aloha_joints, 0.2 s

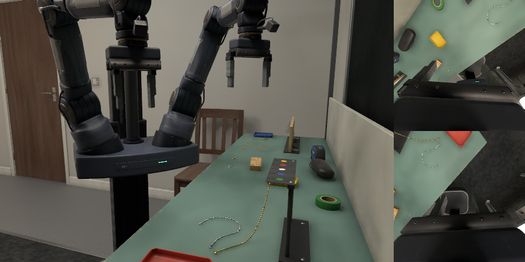R joints -20 31 3 73 -21 81 23, 516 -108 279, 5 0 -100, 5 -100 0, 61. L joints -10 16 1 79 -20 89 12, 457 235 322, 0 0 -100, 0 -100 0, 110. Torso joints 507. Camera 1156 -255 328, -89 42 -17, 42 91 0
[-0.173, 0.273, 0.014, 1.384, -0.348, 1.554, 0.206, 1.00, -0.350, 0.537, 0.049, 1.279, -0.371, 1.421, 0.409, 0.56, 0.507]

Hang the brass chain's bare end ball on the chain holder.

[-0.173, 0.272, 0.014, 1.384, -0.347, 1.554, 0.205, 1.00, -0.400, 0.645, 0.063, 1.184, -0.411, 1.346, 0.407, 0.22, 0.507]
